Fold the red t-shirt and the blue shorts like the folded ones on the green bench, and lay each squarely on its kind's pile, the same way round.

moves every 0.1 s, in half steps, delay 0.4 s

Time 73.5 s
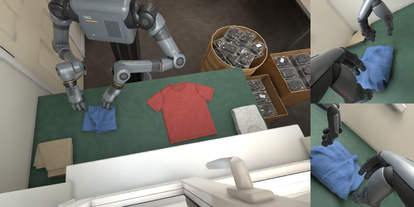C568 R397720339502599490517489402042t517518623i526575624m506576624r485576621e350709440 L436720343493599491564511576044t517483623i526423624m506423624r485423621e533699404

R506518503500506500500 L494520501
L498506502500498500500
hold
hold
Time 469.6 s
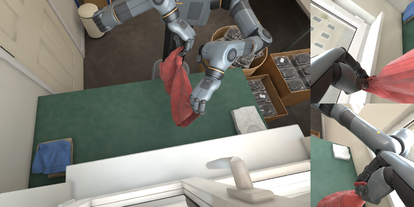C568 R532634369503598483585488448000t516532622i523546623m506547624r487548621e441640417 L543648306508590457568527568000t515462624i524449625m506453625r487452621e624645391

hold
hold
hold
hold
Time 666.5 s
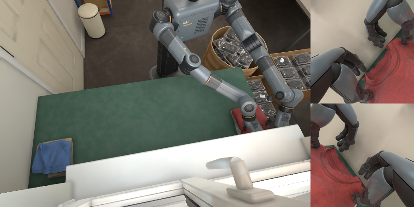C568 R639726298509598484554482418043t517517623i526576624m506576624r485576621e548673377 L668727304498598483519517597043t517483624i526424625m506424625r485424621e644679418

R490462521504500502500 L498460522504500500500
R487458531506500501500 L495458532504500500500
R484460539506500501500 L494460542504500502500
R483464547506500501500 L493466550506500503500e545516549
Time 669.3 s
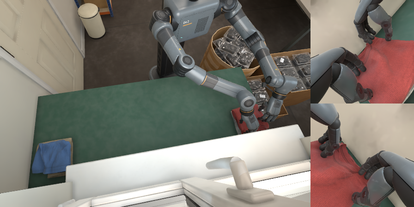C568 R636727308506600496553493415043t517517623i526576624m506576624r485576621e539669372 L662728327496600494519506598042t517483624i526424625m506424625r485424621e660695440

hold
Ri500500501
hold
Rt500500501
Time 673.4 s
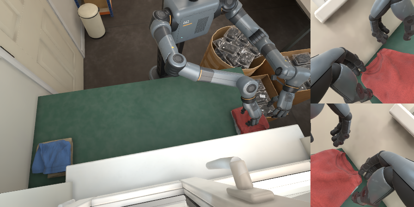C568 R632708318507599492554490416042t517517624i526576625m506576625r485576621e526660367 L664709327496599491518510598042t517483624i526424625m506424625r485424621e663689440

R466498523502492500500 L495520471504502498500
R463498524502492502500 L495522473
R466498523502492502500 L494522477502500500500
R466498523502492502500e456492496 L498520484
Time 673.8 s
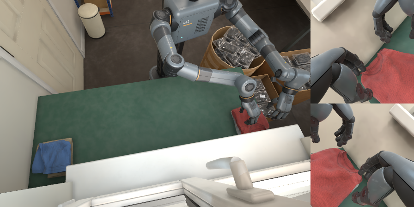C568 R629708321507599493556490418042t517517624i526576625m506576625r485576621e522659366 L664712324496600492518509598042t517483624i526424625m506424625r485424621e661688437

R464500522502490502500e458488500 L499520488
R464504522504490502500 L499518490
R464504522504490502500 L497518492
R464500520504488502500 L501514494
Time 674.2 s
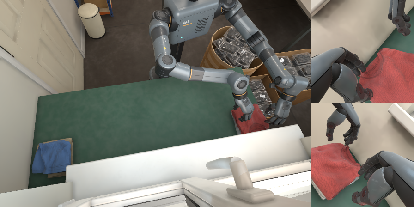C568 R621708326506600494561491421042t517517624i526576625m506576625r485576621e512658364 L663717319496600494519507598042t517483624i526424625m506424625r485424621e657686431

R462504522504488502500 L500518498
R462504520502488502500 L500518498
R462506516502488504500 L498520498
R462506514504488504500 L498522498
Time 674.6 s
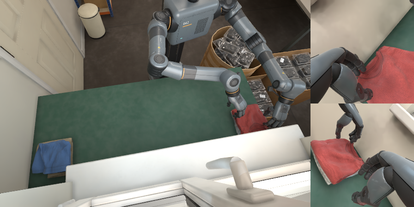C568 R613708331505600496568494427042t517517624i526576625m506576625r485576621e503657365 L663721317496600494519507598042t517483624i526424625m506424625r485424621e655688430

R462508516504486504500 L500524498
R460508514504486504500 L500524500
R463508512504486504500 L500524500
R471506509504488502500 L500522500
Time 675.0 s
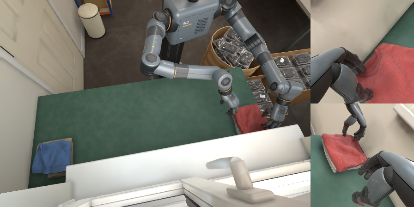C568 R604710335503600498574496433042t517517624i526576625m506576625r485576621e494656366 L663725316496600494519507598042t517483624i526424625m506424625r485424621e654689429

R479504506502492502500 L500516500
R490502503e492488503 L500510500
Re500494500 Lt499500500
hold
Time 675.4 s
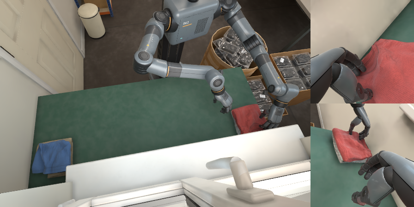C568 R596711338501600500581499441042t517517624i526576625m506576625r485576621e486656368 L663730316496600493519507598042t517483624i526424625m506424625r485424621e653691429

hold
hold
hold
Lt500499500
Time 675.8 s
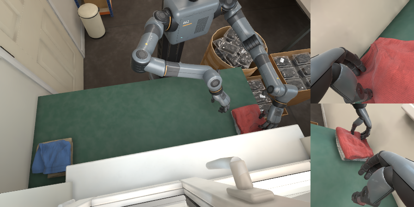C568 R595711338500600500582500442042t517517624i526576625m506576625r485576621e485655368 L663731316496600493519507598042t517483624i526424625m506424625r485424621e653691429

hold
hold
Li500499500
Lt501500500
L502504500
hold
L500504500
hold
Lt500501500i500501500
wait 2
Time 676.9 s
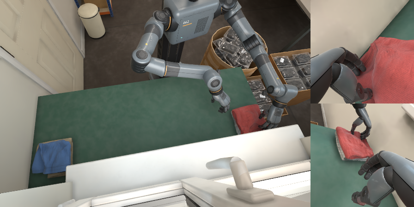C568 R595711338500600500582500442042t517517624i526576625m506576625r485576621e485655368 L663731316496600493519507598042t517483623i526424625m506424625r485424621e653691429

Lt499500500
hold
hold
Lm500500499
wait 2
L500494500502500500500
L500486502m500500501
L500478502
L500472504
L495470508500504500500
L491474511500510498500
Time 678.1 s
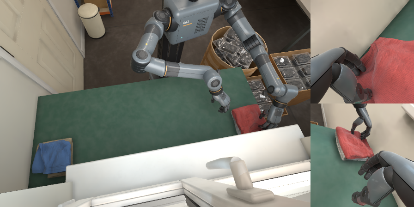C568 R595712338500600500582500442042t517517624i526576625m506576625r485576621e485655368 L663730316496600494519506598042t516483623i526424625m506424624r485424621e653690429

L486478517500512498500
L482482522500512498500
L479486526500512498500
L477492526500512498500
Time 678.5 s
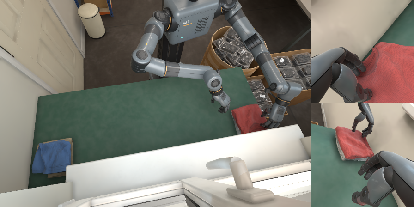C568 R595712338500600500582500442042t517517624i526576625m506576625r485576621e485655368 L662724318497600494522506597042t516483623i526424625m506424625r485424621e655689430

L477502526500512500500
L477506526500512500500
L479512526500512500500
L482516522500512500500
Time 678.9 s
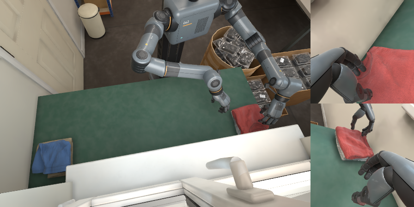C568 R595712338500600500582500442042t517517624i526576625m506576625r485576621e485655368 L657721323498600495531506595042t516483623i526424625m506424625r485424621e658691434

L488520515502510500500
L495522508502506500500
L498526502500502500500
L498530502
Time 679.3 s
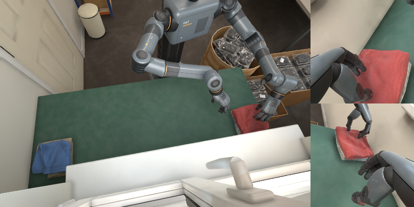C568 R595712338500600500582500442042t517517624i526576625m506576625r485576621e485655368 L653723328498600494540506591042t516483623i526424625m506424625r485424621e660695439

L500526502
L500520500
L500512500t501500500
hold
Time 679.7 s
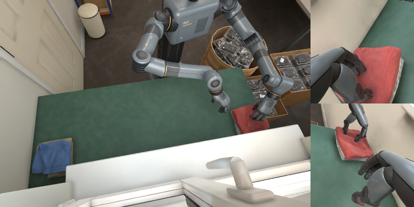C568 R595712338500600500582500442042t517517624i526576625m506576625r485576621e485655368 L652729329498600495542506590042t516483623i526424625m506424625r485424621e659697440

hold
Li500499500
hold
hold
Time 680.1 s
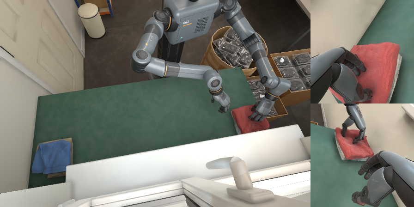C568 R595712338500600500582500442042t517517624i526576625m506576625r485576621e485655368 L652732330498600495542506590042t517482623i526424625m506424625r485424621e659698440

hold
L500504500
Lt500501501
hold
hold
Lt500501500
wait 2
L498492500
L498480500
L500468500
L500458502t500501499
L502454504t500500499
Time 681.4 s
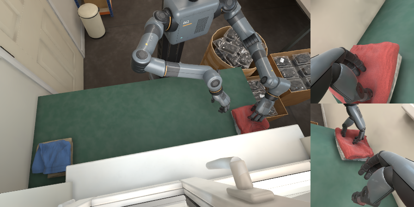C568 R595712338500600500582500442042t517517624i526576625m506576625r485576621e485655368 L652731330498600495542506590042t517482624i526424625m506424625r485424621e659698440

L503454506
L505456511
L505458513500498502500
L506460517498494502500t500500501
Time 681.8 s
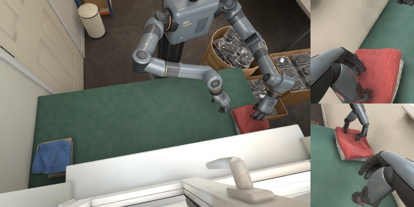C568 R595712338500600500582500442042t517517624i526576625m506576625r485576621e485655368 L652723330498600495542506590043t517483623i526424625m506424625r485424621e660695440

L506462519498490500500
L506466523500488500500
L506466525500488500500
L504474520498490500500
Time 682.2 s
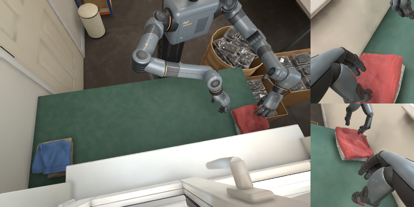C568 R595712338500600500582500442042t517517624i526576625m506576625r485576621e485655368 L653714333497600494540507591043t517483623i526424625m506424625r485424621e663693442

L505484515498494502500
L503492508
L500496502502498500500
L500500500
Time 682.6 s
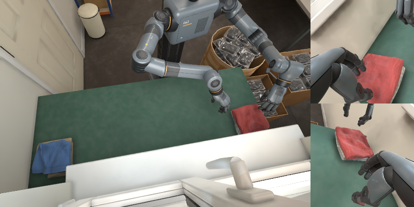C568 R595712338500600500582500442042t517517624i526576625m506576625r485576621e485655368 L654707337498600493532508594043t517483624i526424625m506424625r485424621e666693446

hold
Rt500499499i500501499m500501499r500501500 L500500502t500502500i500498500m500497500r500497500
R495496506t500493499i501507499m500507499r499507500 L495496512500498500500t500508500i501492500m500492500r499492500
R489492511500504500500t500487500i501512500m500513500r499512500 L492492521500496500500t500513500i501487500m500487500r499487500
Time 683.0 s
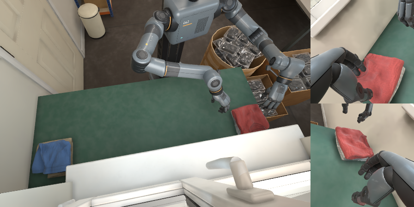C568 R595712338500600500582500442042t517517624i526576625m506576625r485576621e485655368 L655706338498600493530507595042t517483624i526424625m506424625r485424621e666693447

R482486516500506500500t500483500i502516500m500516500r499516500 L487490533500494500500t500517500i502484500m500484500r499484500
R480482522500506500500t500482500i501514500m500517500r498517500 L482488540500492500500t500517500i501486500m500483500r499486500
R480482522500508500500i501512500m500512500 L482486542502490500500i501489500m500489500r499490500
R480482522500508500500 L484486543502490500500r499494500
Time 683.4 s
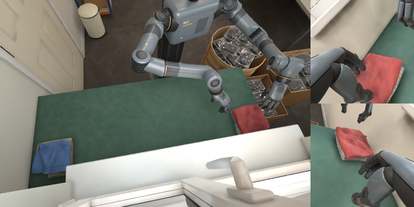C568 R594711339500600500581500441055t517511624i527582625m506583624r484583621e484654369 L654705341498600493529507595057t517489624i527416625m506416625r484416621e667693449

R480484522500508500500r500502500 L482486542502490500500i500498500
R478484522500508500500 L481486544502490500500
R478482520502508500500 L482486542500490500500
R480482520502506500500 L482488542502492498500
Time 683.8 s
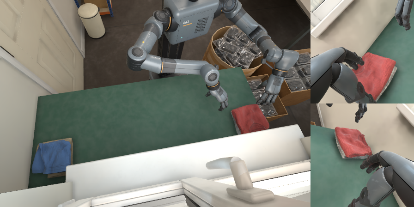C568 R589707344500600500578500437089t516494624i528599625m506599625r483599621e479652371 L650702350498600493522507597089t517506624i528400625m506401625r483402621e669695455

R480482520500506500500 L484486543502492500500
R480484520500508502500 L484488541502490500500
R484488517 L487490531
R489492511500504500500 L490494521502496500500
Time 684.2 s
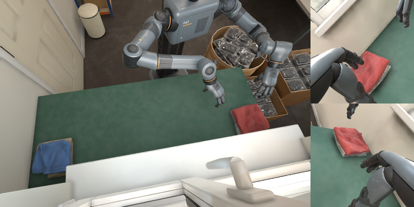C568 R585703348501600500574500433090t516493623i528600625m506600625r483600621e475650373 L646699359499600494515506599089t517506624i528400625m506400625r483400621e671696462

R495496506 L495496510
hold
L500500500
hold
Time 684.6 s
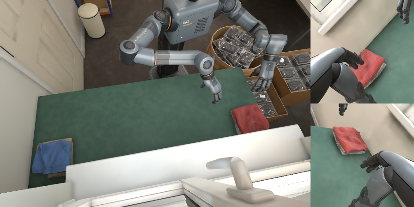C568 R581701352500600500571500430090t516493623i528600625m506600625r483600621e472649375 L643697366500600494510506599089t517506624i528400625m506400625r483400621e672697466

hold
hold
hold
hold
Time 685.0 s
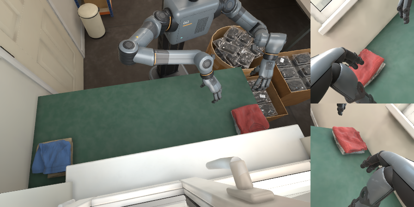C568 R581701352500600500571500429090t516493623i528600625m506600625r483600621e471648375 L643697367499600495509505599089t517506624i528400625m506400625r483400621e672697466

hold
hold
hold
hold
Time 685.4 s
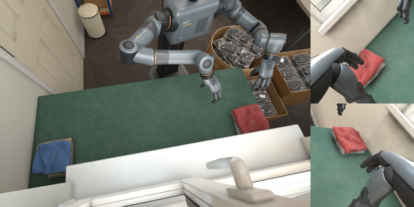C568 R581701352500600500571500429090t516493623i528600625m506600625r483600621e471648375 L643697367499600495509505599089t517506624i528400625m506400625r483400621e672697466

done
